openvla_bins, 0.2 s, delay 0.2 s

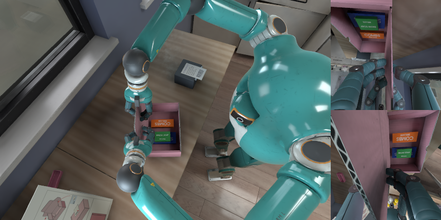R -95 21 679, -6 65 76, 100 4 4, 0, tips 0 -8 145, 12 6 146, -12 6 146. L -87 80 688, 1 -41 91, -100 2 3, 4, tips 0 14 142, 12 -6 143, -12 -7 141. Base. Camera 824, -4 -47 -88

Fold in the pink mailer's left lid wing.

128 128 128 128 128 128 0 128 128 128 128 128 128 128 128 128 127 128 128 129 131 130 0 128 137 134 128 120 133 128 123 131 128 128 128
